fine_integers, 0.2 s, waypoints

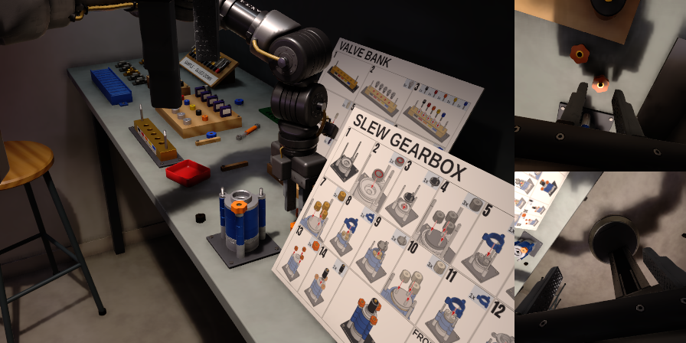R 367 -19 444, 0 0 -100, -25 -97 0, 110. L 526 401 48, 0 0 -100, 42 -91 0, 34. Camera 385 -447 567, 7 89 -46, 100 -9 -1
36671,-1900,44403,-31157,3958,58,11000,52588,40089,4844,30662,6817,22,3440

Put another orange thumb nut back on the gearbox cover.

36660,-1876,44396,-31158,3956,57,11000,52603,40104,3521,30788,6215,18,3440
